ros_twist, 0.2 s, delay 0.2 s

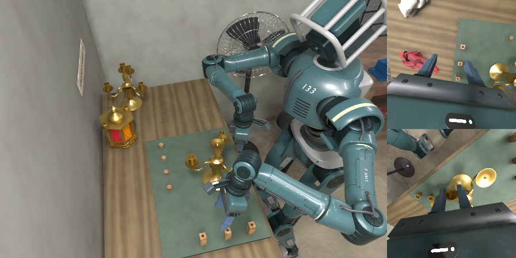R 333 39 210, 0 -1 -100, 38 93 -1, 27. L 498 335 273, 31 8 -95, -11 -99 -11, 66. Base. Camera 652 745 1081, -14 -69 -72, -97 23 -3

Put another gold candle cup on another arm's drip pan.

right_twist: {linear: {x: 0.038, y: 0.072, z: 0.003}, angular: {x: 0.01, y: 0.02, z: 1.22}}
right_gripper: {position: 0.016}
left_twist: {linear: {x: 0.000, y: 0.000, z: 0.000}, angular: {x: 0.00, y: 0.00, z: 0.00}}
left_gripper: {position: 0.066}
cmd_vel: {linear: {x: 0.000, y: 0.000}, angular: {z: 0.00}}
